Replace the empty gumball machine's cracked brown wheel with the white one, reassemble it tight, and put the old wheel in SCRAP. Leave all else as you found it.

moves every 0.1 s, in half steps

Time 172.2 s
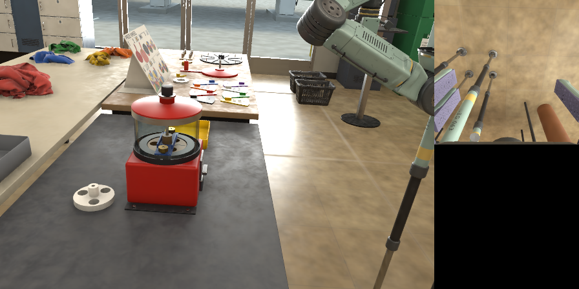C525 R625558559500600500502500600120e569521492

hold
B503502500
B510508499
B520515499
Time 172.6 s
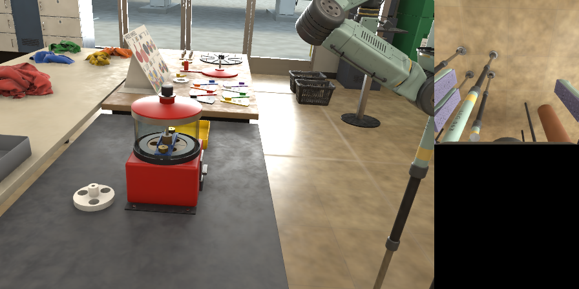C525 R624558558500600500502500600120e567521491

B531523498
B540529498
B546534497
B551538497
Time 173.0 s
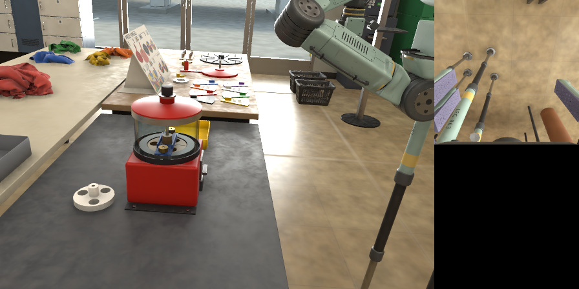C525 R606558546500600500503500600120e552521481

B553540497
B554541497
B552539497
B548536497
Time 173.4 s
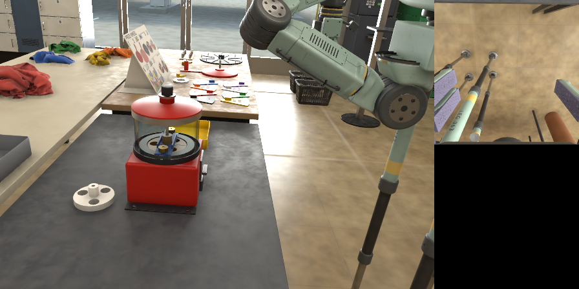C525 R584558530500600500503500600120e529521466

B542531497
B534525498
B524518499
B514510499
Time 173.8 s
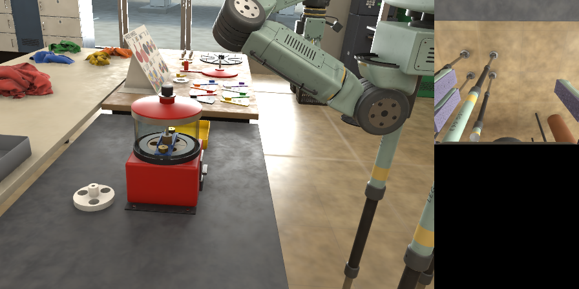C525 R571558521500600500504500600120e514521456

hold
hold
hold
hold
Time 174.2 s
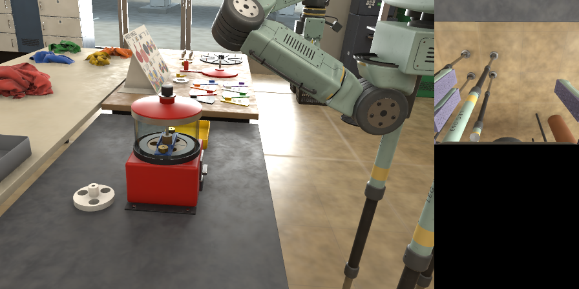C525 R571558521500600500504500600120e513521456

hold
hold
hold
R486498492500502500460
R468496483500506500460
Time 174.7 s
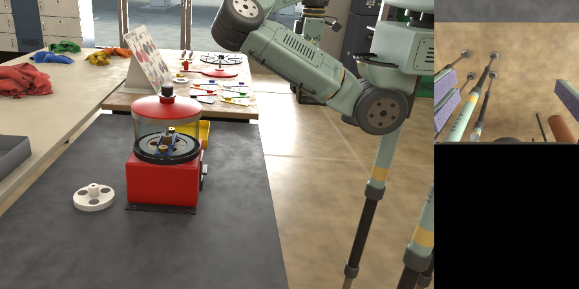C525 R570558521500600500505500600119e513522455

R444492472500518500460
R425490462500534500460e483534438
R417490459500554500460e495512414
R418490458500570500460e507496409
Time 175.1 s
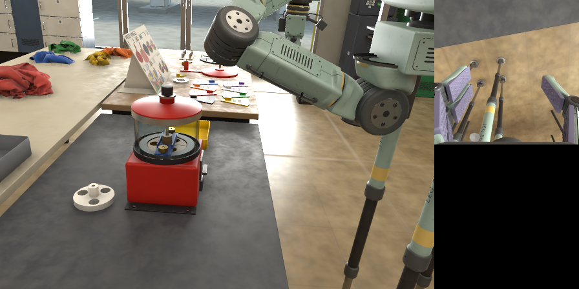C525 R556556514500600500527499596088e510527443

R427488461499580502460e511492421
R438490467499580502467e514490435
R442492473499580502500e515488444
R444494472499578502500e515492450
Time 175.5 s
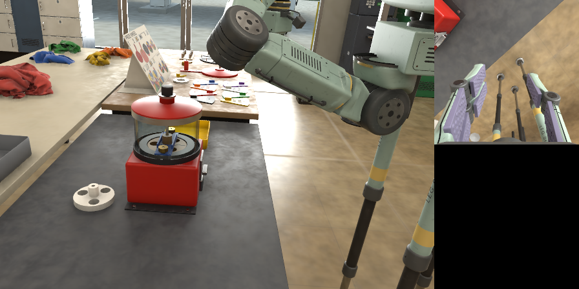C525 R543554507500600500570500571056e512526428

R444492472500580500500e513498456
R442492471500582500500e511502459
R444492472499580502500e513500462
R444494472499580502500e514496463
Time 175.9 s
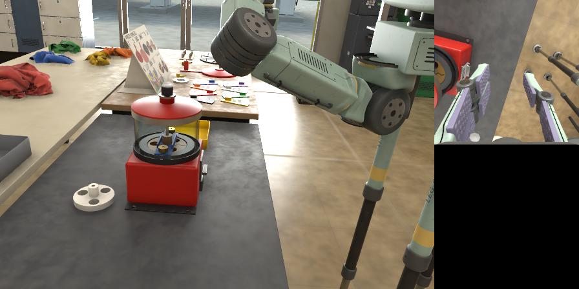C525 R530552501500600500599500514046e515526419

R444492472499580502500e518490464
R442492471500582500500e518490464
R442492471500582500500e519490469
R444492472499582502500e512498475
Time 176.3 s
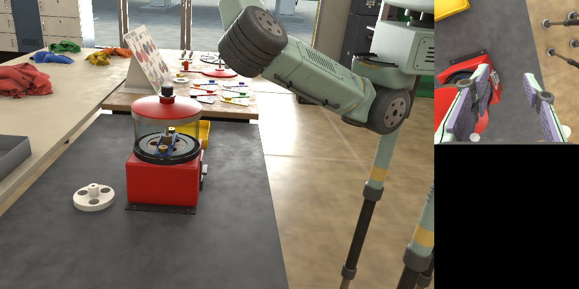C525 R518551495501600500591499458046e518525412

R444492472499582502500e512496479
R442492471500582500500e515492478
R442494471500580500500e511496483
R444492472501580503500e510496485
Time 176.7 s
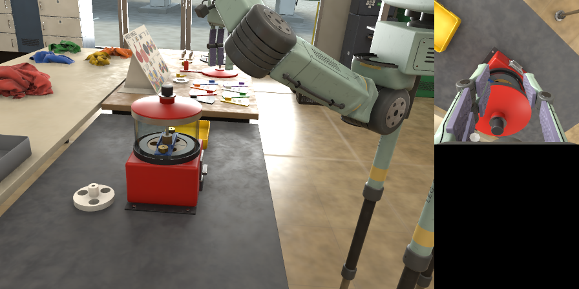C525 R506549489501600500553499415046e520524408

R444494472501582503500e509496487
R443492469499582502500e508496490
R441492469500580500500e501502496
R435490468500580500500e501500498
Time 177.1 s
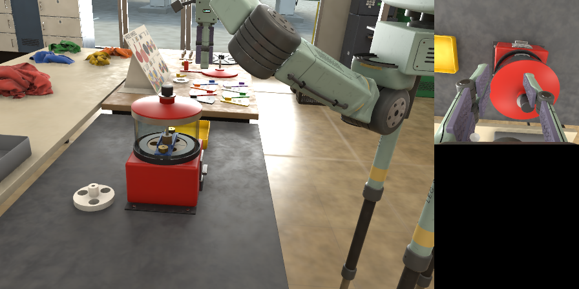C525 R494548483501600500498500400046e522524406

R425490462499576502500e503494499
R414490456499570502500e503492503
R420494458499552502500e498500506
R435502468499530502500e493508506
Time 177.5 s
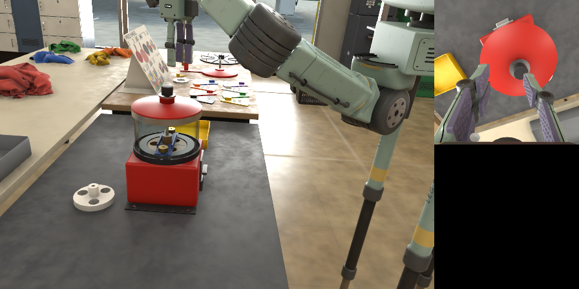C525 R478546475501600500452500412046e522523406

R460512482499514502500
R481520493
R494516498
R498506499
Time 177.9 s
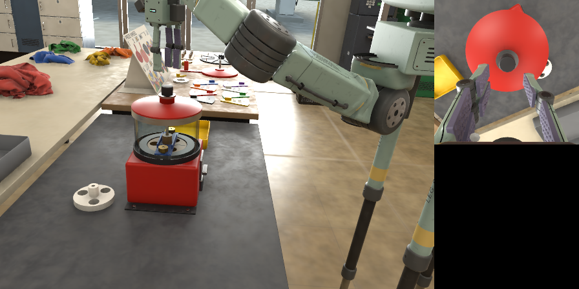C525 R472549472500600500447500415046e520526406

hold
hold
R503506499
R506512496
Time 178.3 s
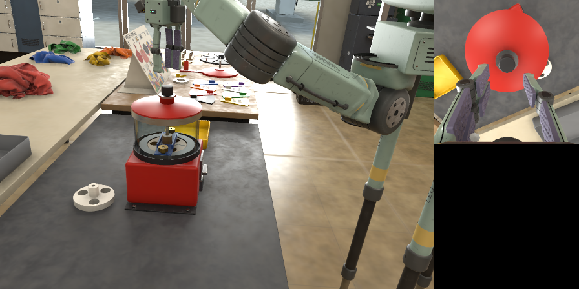C525 R472550472500600500447500415046e520526406

R507516494
R505516493
R503522497
R501530498e500514489
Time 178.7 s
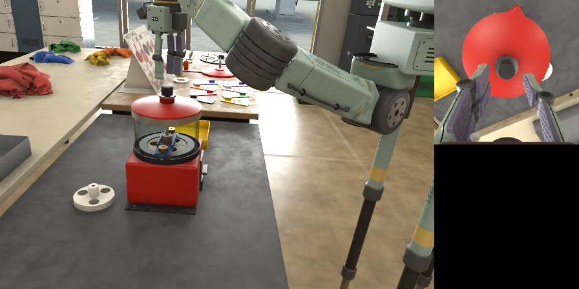C525 R473554471500600500447500415046e521528404

R500536500e500514489
R500536500e501516487
R500532500e500516489
R500524500
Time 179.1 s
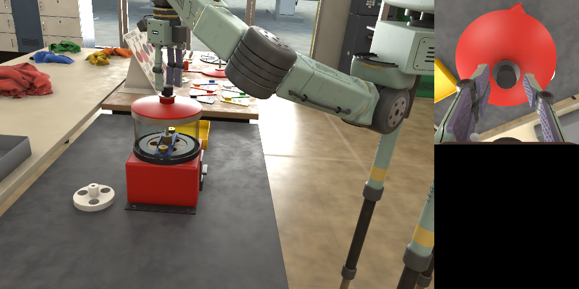C525 R473560471500600500447500415046e520531401

R500516500
R500512500500500500460
R500508500500500500460
R500506500500500500460
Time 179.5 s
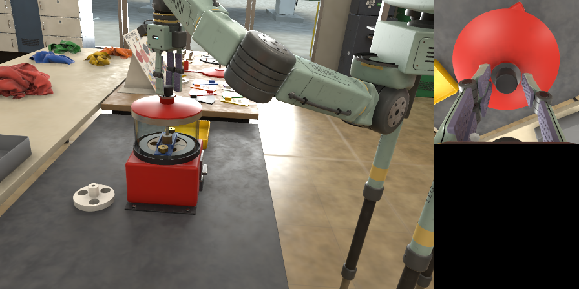C525 R473563471500600500447500415039e520533401

R500502500500500500460
R500500500502492501465
R500498500502454501500e508486497
R500498500500412500500
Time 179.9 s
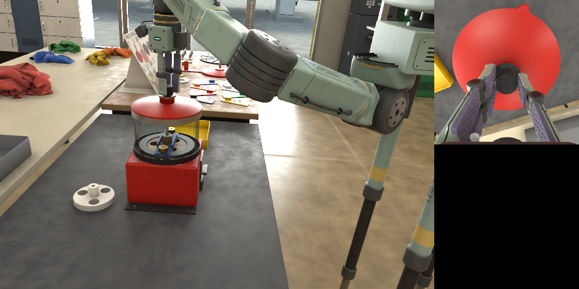C525 R473563471500600500466500406028e521532400

R500498500500390500500e513470499
R500498500500386500500
R500498500500386500500e517466500
R500498500500384500500
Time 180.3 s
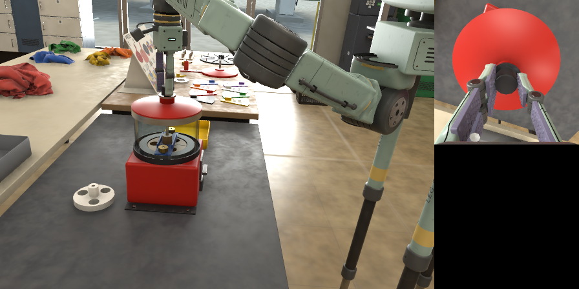C525 R473563471500600500536500407028e524526400

R498498499500386500500e518462503
R498498499500386500500e510478502
R498498499500384500500
R498498499500384500500e504492501
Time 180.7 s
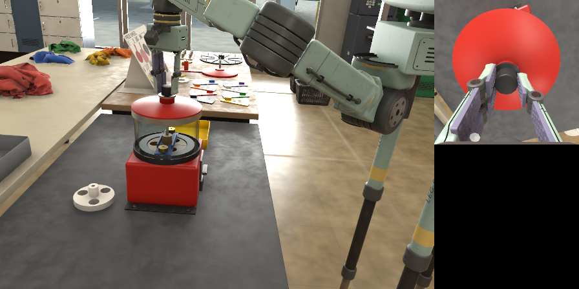C525 R473563471500600500596500471028e526521400

R498498499500386500500e500500500
R498498499500384500500
R498498499500388500500e498506499
R498498499500384500500
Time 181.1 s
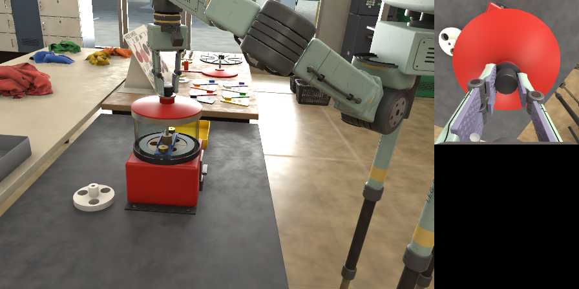C525 R473563471500600500591500541028e526521401

R498498499500386500500e496508499
R499498497500388500500
R499498497500388500500e498504499
R499498497500384500500
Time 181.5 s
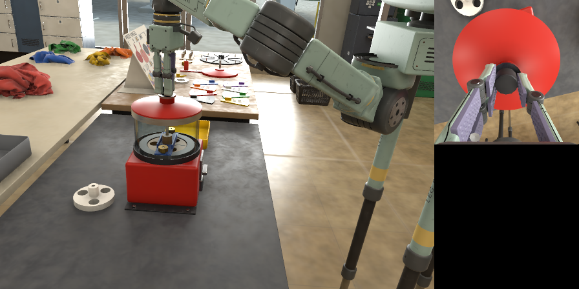C525 R473563471500600500533500594028e526521401

R499498497500386500500e498504499
R499498497500384500500
R499498497500384500500e496508499
R501498498500384500500
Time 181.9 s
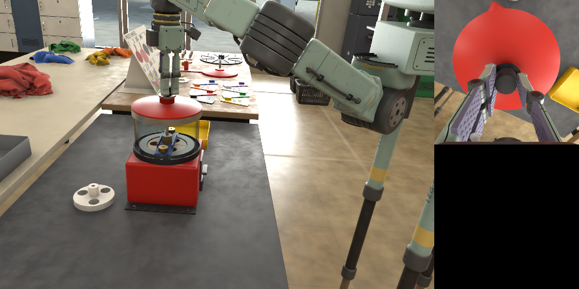C525 R473563471500600500444500583028e526521401

R501498498500384500500e501502498
R501498498500388500500e501500498
R501498498500386500500
R501498498500394500500e501500498
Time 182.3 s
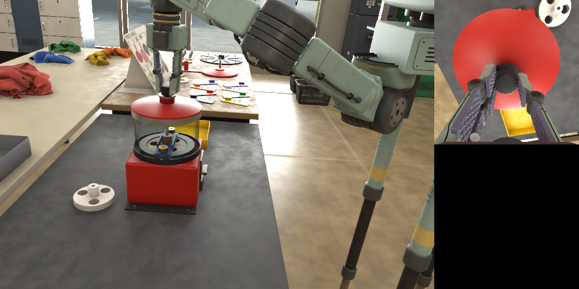C525 R473563471500600500402500517028e526520401

R501498498500432500500
R501498498500480500510
R500498500500540500508
R500500500500588500500
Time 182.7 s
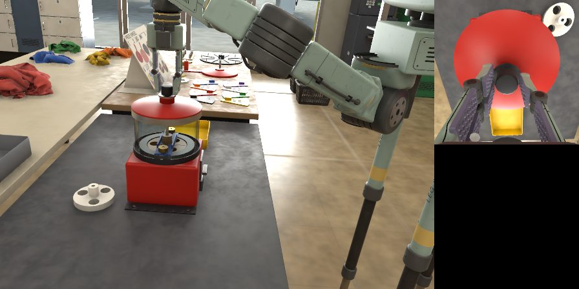C525 R473563471500600500400500509034e525522400

R499502502500610500500
R500502500500614500500e485532499
R500500500500616500500
R500500500500614500500e491520501
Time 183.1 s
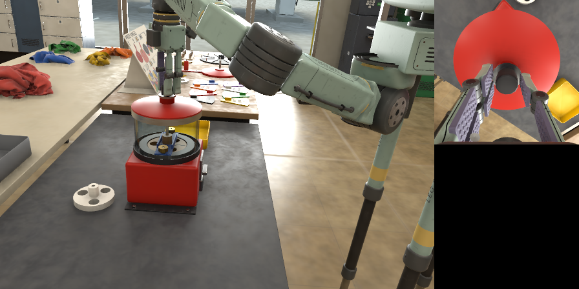C525 R473563471500600500437500577036e522529400

R500500500500614500500e500500500
R500500500500614500500e500500500
R500500500500614500500e503496499
R500500500500612500500e500500500
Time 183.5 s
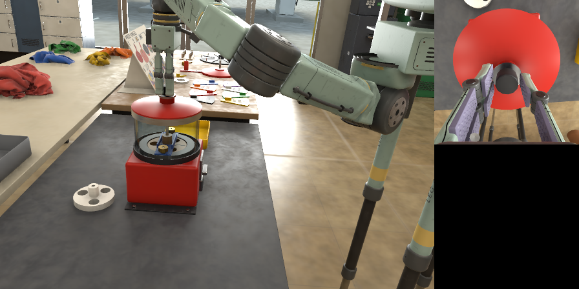C525 R473563471500600500524500597036e522530400

R500500500499614502500e500502500
R502500501500614500500e502496501
R500500500500616500500
R500498500500614500500e500500500
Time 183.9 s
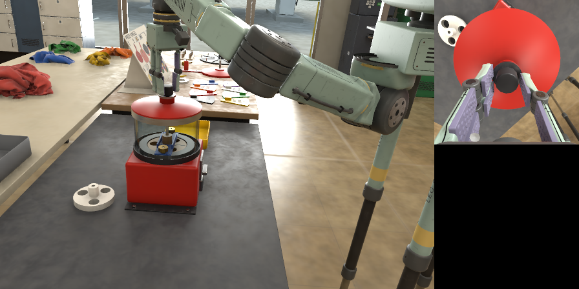C525 R473563471500600500582500558036e521531400

R500502500500612500500e502494501
R500500500500612500500e502494501
R500500500500614500500e503496499
R500500500500614500500e498504499
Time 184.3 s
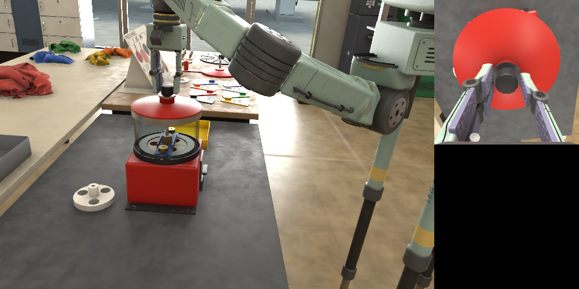C525 R473563471500600500596500471036e522530400

R500500500500614500500e500500500
R499500502500614500500e500500500
R500500500499612502500e498508499
R500500500500616500500e503498497
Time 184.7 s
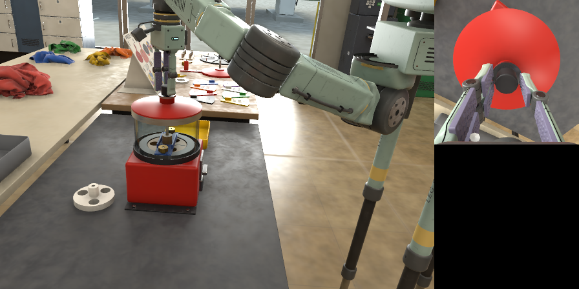C525 R473563471500600500544500410036e521531401

R500500500500614500500e501500498
R500498500500612500500e503494499
R500500500500614500500e503498499
R498500499500606500500
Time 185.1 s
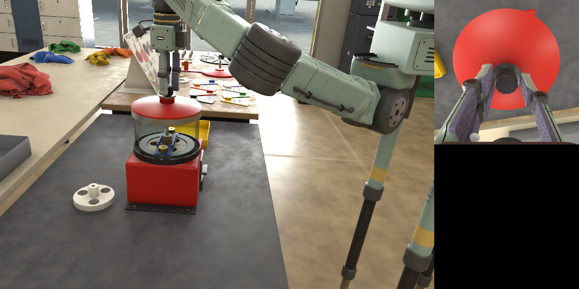C525 R473563471500600500466500406036e522530400

R500500500500570500500e496512500
hold
R501500498500504500500
hold
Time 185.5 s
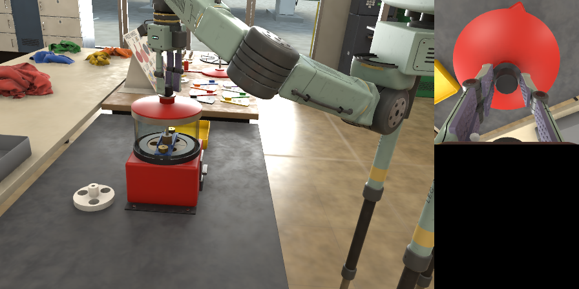C525 R473563471500600500447500415036e521531401

R500500500500500500483
R500500500500498500500
R500500500500490500500
R500500500500454500500e504486500
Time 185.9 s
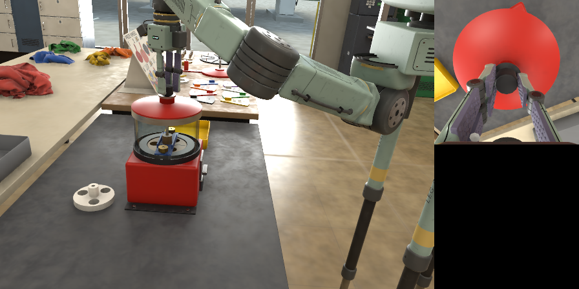C525 R473563471500600500449500414028e521531400

R500500500500412500500
R500500500500390500500e515468499
R498500499500388500500
R498500499500388500500e516466502
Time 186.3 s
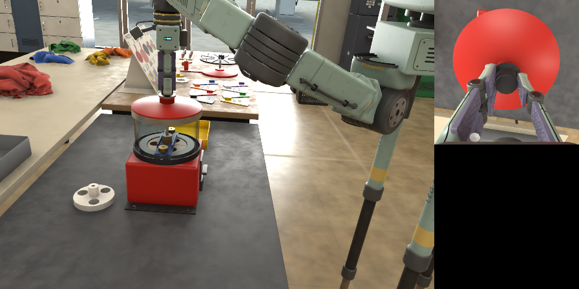C525 R473563471500600500527500404028e524526400

R498500499500386500500
R498500499500388500500e506486502
R498500499500388500500
R498500499500386500500e502496501
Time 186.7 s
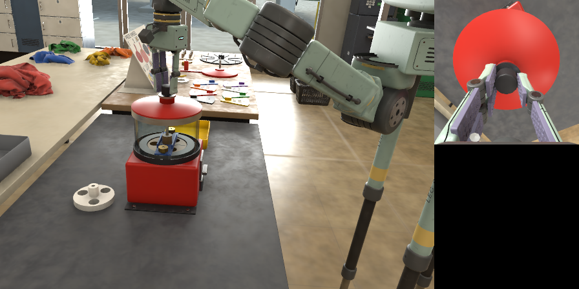C525 R473563471500600500588500453028e526522400

R498500499500386500500
R498500499500386500500e498504499
R498500499500388500500
R498500499500386500500e502498501
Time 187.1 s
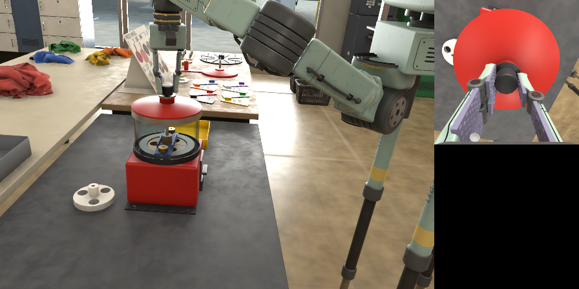C525 R473563471500600500598500522028e526521400

R498500499500386500500e498504499
R498500499500388500500
R499500497500386500500e498504499
R499500497500386500500
